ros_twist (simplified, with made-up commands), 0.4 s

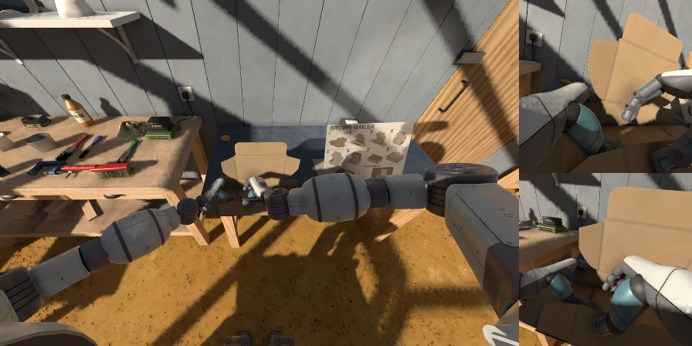R 584 56 861, 15 44 -89, 99 0 16, 64, tips 23 12 153, 30 96 155, 6 96 154. L 635 104 824, 23 -78 -59, -95 -4 -31, 67, tips 33 -19 153, 30 -110 154, 6 -104 154. Base. Head 0 49. Camera 141 1 1517, 66 0 -75, 0 -100 0

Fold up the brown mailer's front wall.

right_twist: {linear: {x: -0.078, y: -0.135, z: 0.060}, angular: {x: 0.05, y: 0.04, z: -0.04}}
right_gripper: {position: 0.051}
right_thumb: {thumb_x: -0.001, thumb_y: 0.015, thumb_z: -0.002}
right_index: {index_x: 0.000, index_y: -0.014, index_z: -0.002}
right_middle: {middle_x: 0.000, middle_y: -0.013, middle_z: -0.003}
left_twist: {linear: {x: 0.000, y: 0.000, z: 0.000}, angular: {x: 0.00, y: 0.00, z: 0.00}}
left_gripper: {position: 0.075}
left_thumb: {thumb_x: 0.000, thumb_y: 0.000, thumb_z: 0.000}
left_index: {index_x: 0.000, index_y: 0.000, index_z: 0.000}
left_middle: {middle_x: 0.000, middle_y: 0.000, middle_z: 0.000}
cmd_vel: {linear: {x: 0.000, y: 0.000}, angular: {z: 0.000}}
head: {pan: 0.00, tilt: 0.00}
